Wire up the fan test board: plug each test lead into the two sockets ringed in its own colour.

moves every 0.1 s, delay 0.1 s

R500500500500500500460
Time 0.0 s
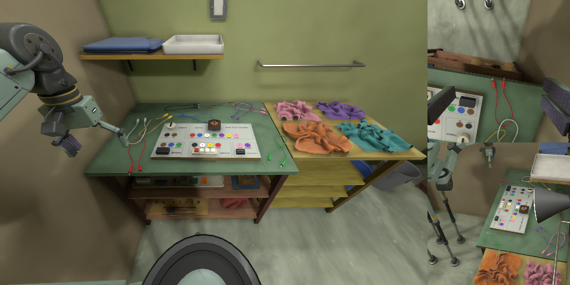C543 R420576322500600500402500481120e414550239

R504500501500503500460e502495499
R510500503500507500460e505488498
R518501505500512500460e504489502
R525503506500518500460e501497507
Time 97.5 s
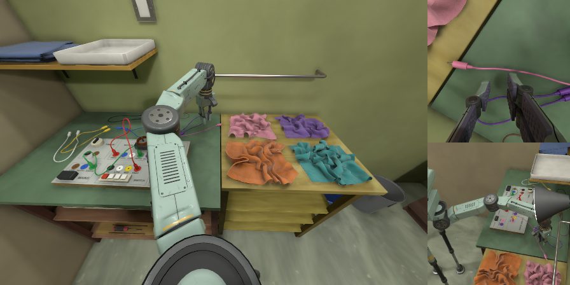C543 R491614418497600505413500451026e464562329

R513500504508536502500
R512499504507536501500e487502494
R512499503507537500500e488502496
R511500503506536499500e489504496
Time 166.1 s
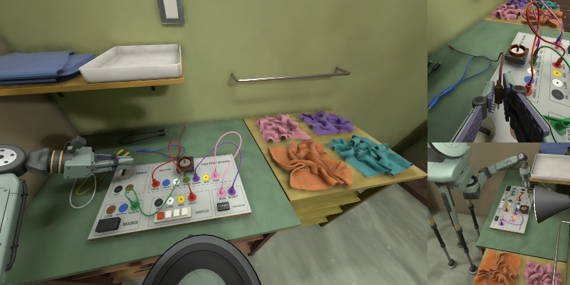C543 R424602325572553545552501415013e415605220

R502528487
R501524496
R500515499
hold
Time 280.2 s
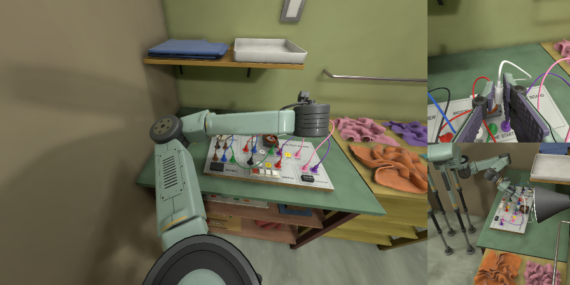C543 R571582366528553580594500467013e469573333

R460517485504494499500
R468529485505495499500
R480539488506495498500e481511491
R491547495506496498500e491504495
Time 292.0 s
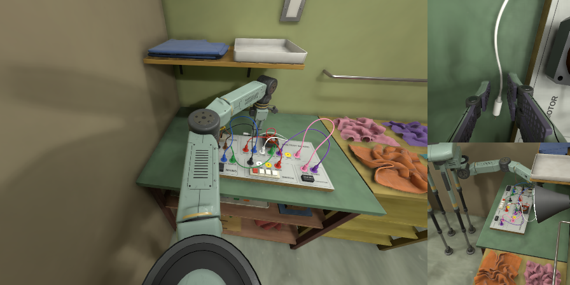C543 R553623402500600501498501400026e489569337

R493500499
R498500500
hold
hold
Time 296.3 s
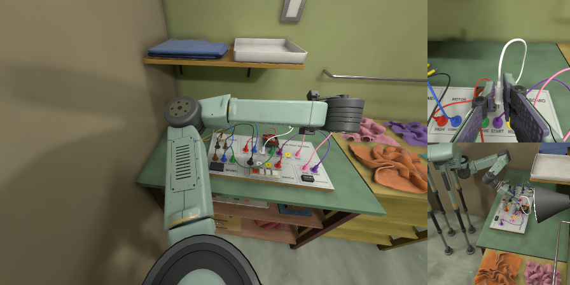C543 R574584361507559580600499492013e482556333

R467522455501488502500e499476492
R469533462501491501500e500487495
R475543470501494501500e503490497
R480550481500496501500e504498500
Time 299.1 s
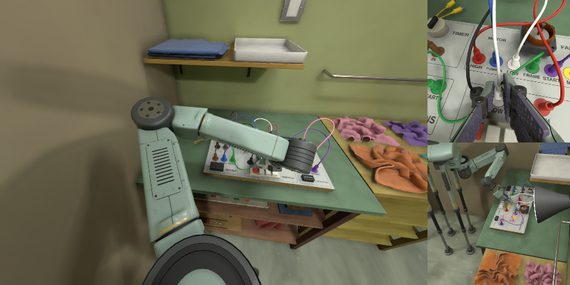C543 R550615348498577563600500504013e464556327

R500500498
hold
hold
hold
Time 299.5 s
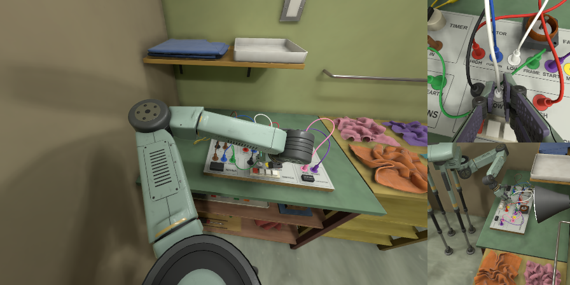C543 R550615348498582558600500503013e462557327

hold
R500500500500500500494
R500501500500500500494
R500501500500500499494
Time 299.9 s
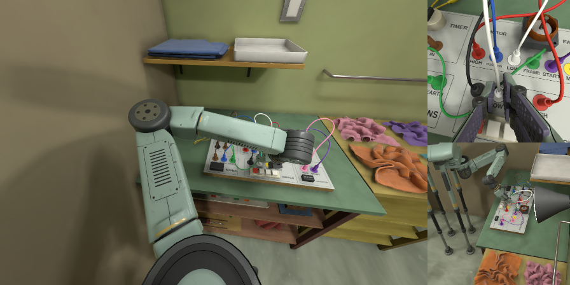C543 R550615348498582558600500503012e462557327

R500503500
R500505500
R500507500
R500508500
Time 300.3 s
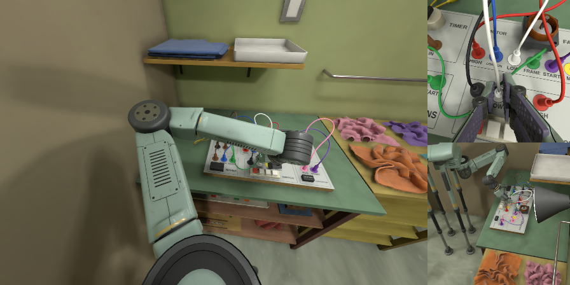C543 R550616348499581558600499503012e462558327

R500508500
R500510500
R500511500
R500512500
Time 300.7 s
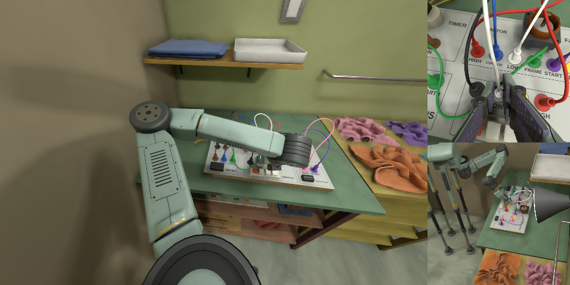C543 R550617348499581559600499503012e462558327

R500512500
R500515500
R500501501500500500500
R500499500499500500500
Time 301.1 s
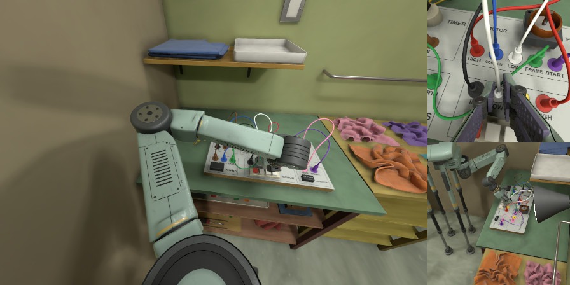C543 R550618348499581559600498504012e462559327

hold
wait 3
R500500500
hold
hold
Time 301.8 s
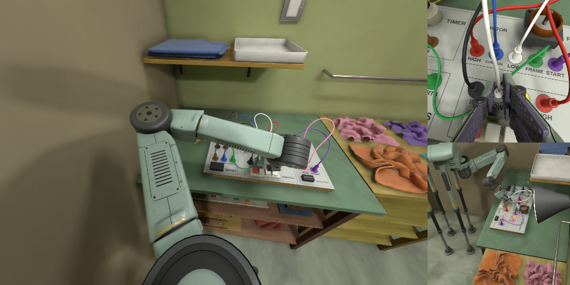C543 R550618348499581559600499504012e462559327

hold
hold
R500499500500500500514
R500498499
R500498499499500500500
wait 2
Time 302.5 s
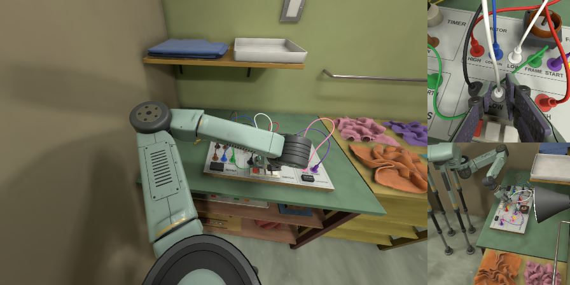C543 R550617347499581558600499504025e462559327

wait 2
R500499500
R500496498
R500491494500500501500
R499482489499499500500
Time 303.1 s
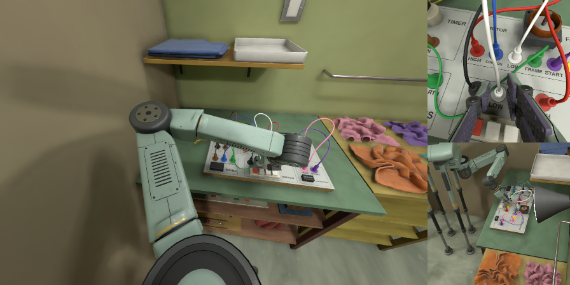C543 R550617347499582558600499504026e462558327

R498471486498497499500
R496459487496494495500
R495448491494490488500
R492439499493486481500
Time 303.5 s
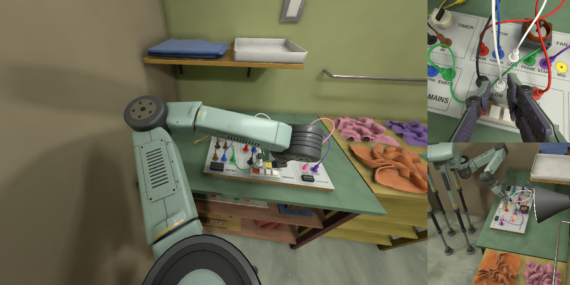C543 R549603342500584555599494509026e459553324

R489435509492482476500
R485440522492476474500e475506487
R481453538493471476500e481506490
R477469552495468481500e489504494
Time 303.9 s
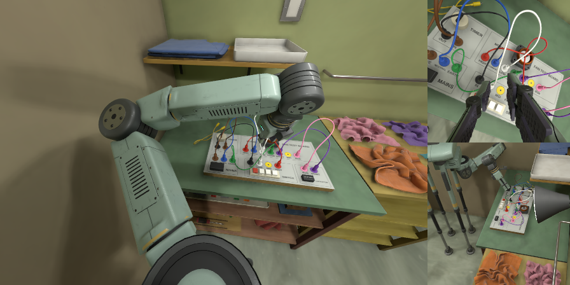C543 R545580345513587548589468533026e451554319

R475487561498467486500e495502497
R475502566499467489500e499505501
R478512567500470489500
R481519565500472488500
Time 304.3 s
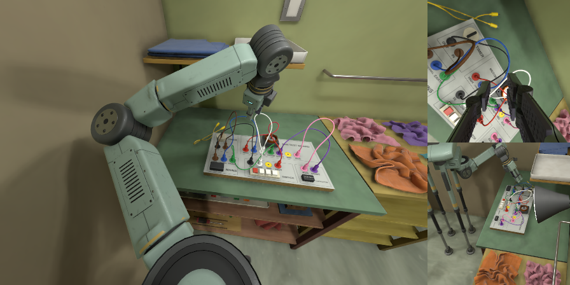C543 R535573369510587549556454569026e448555318

R482526563501474486500
R482534561502475484500
R482542556504477483500
R482548549505479482500
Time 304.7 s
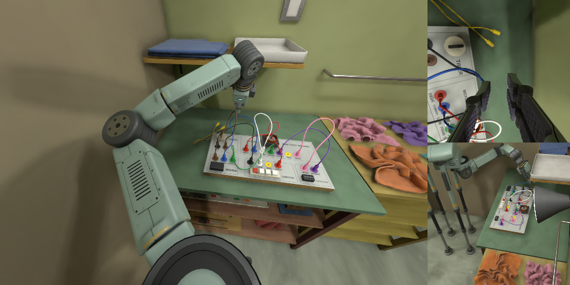C543 R527583394508585552516448584026e449563321

R481554544505479481500
R480556536500479483500
R480554527490478486500
R481546517480478490500
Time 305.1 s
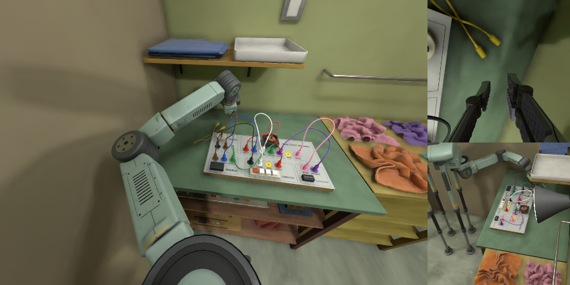C543 R520603412512581558478445581026e446580321

R486530505474482496500
R489517497472486501500
R493509494475490503500
R496507495480493503500
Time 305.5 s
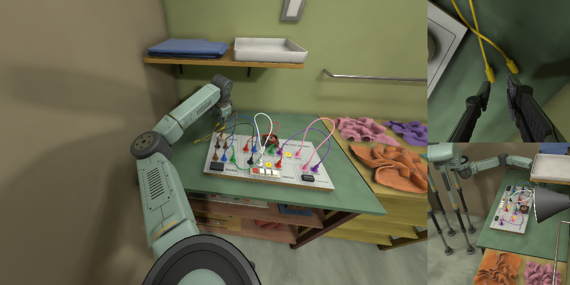C543 R513617416507595530452477585026e456582328

R497506497485495503500
R498504498490496502500
R499502499
hold
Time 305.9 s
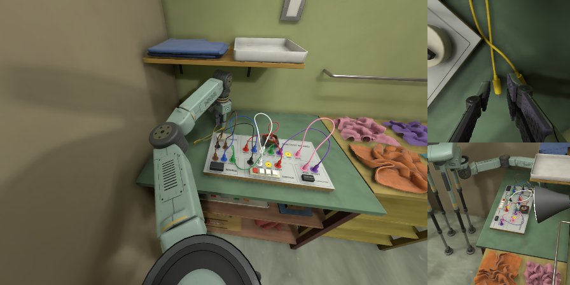C543 R511620414502600507445495583026e467578333

hold
hold
R500503500499498501497
R500506500497496502500
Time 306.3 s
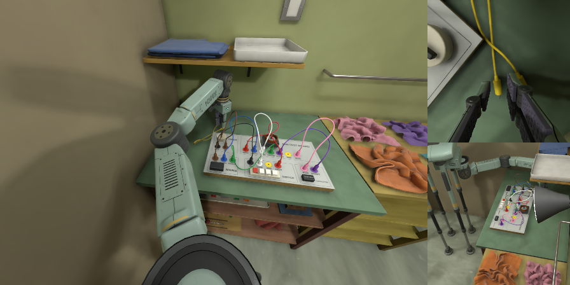C543 R511620414501600507445495583026e467578333

R500510500496496502500
R500512500496497501500
R500511499497498500500
R500508500498499499500
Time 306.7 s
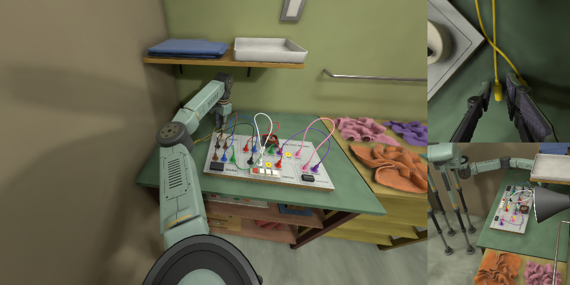C543 R511624414499600502441498580023e471579334

hold
hold
hold
R500500500500500500489
R500501500
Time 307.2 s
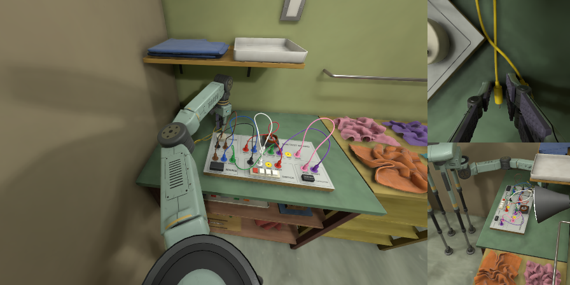C543 R511626414500600501440500580023e472580334

hold
hold
hold
R500499500500500500497
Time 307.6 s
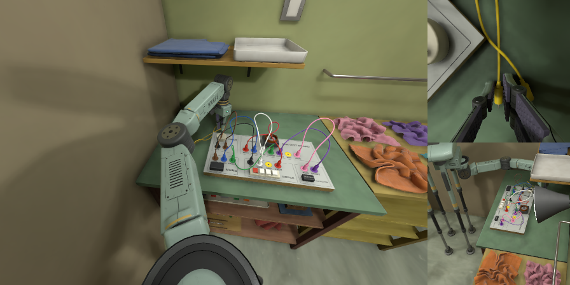C543 R511626414500600500440500580013e472580334

R500498500
R503493501500502500496
R506488503501504500508
R511485507508507500500
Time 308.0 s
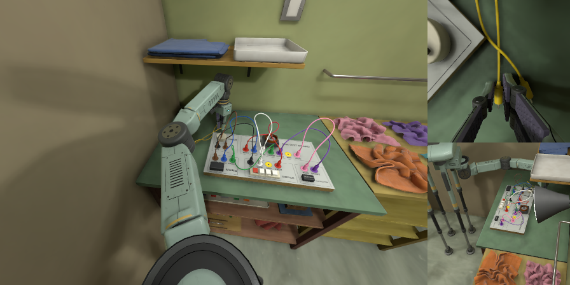C543 R512624414500600500442500581012e472579334

R515487511515510499500
R520489513521515499500
R526490513524519500500e479510494
R534489513524523502500e486508495
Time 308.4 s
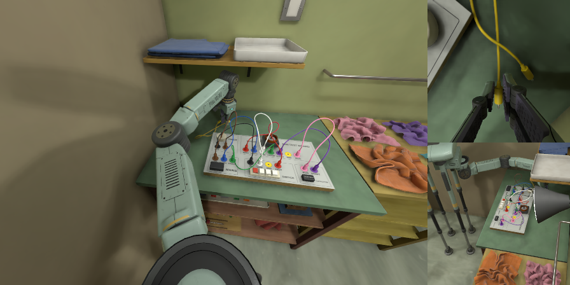C543 R519619419502597523456481588013e468578333

R539489511520526504500
R543490508518529508500
R545490504516529510500
R548490499515529512500
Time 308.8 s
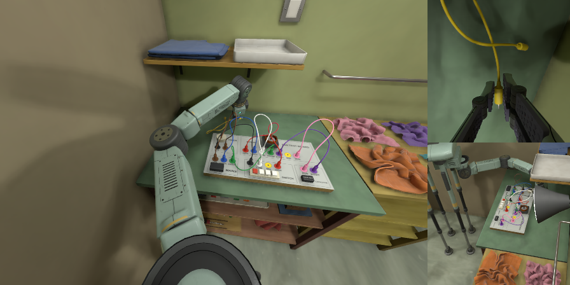C543 R535616423509588547494453588013e466581332

R548490495514529513500
R549489492513529515500
R549488491512528516500
R549487490512527517500
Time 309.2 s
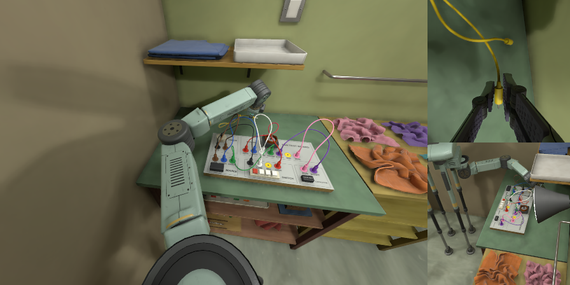C543 R558611421514579559544441568013e475576335

R547486489512526519500
R542483483512525519500
R538480477511523518500
R530480476510519516500
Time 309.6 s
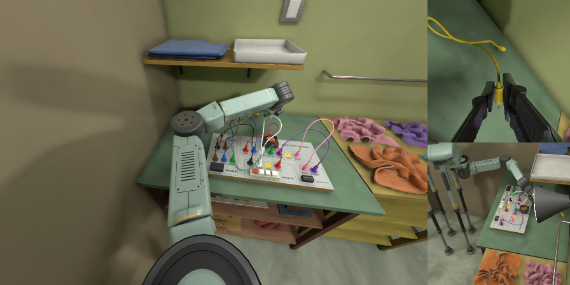C543 R574605415516573566575447540013e482571336

R523484477507514513500
R516488483505510510500
R511491488503507507500
R506495494
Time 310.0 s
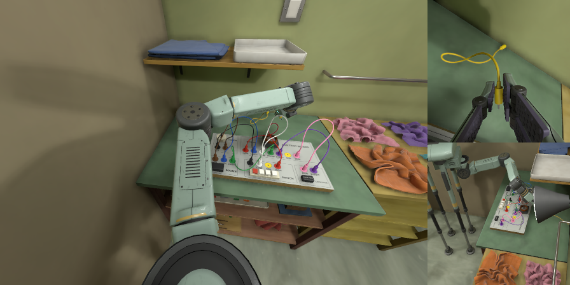C543 R584598406517569570590460518013e488563335

hold
hold
hold
hold
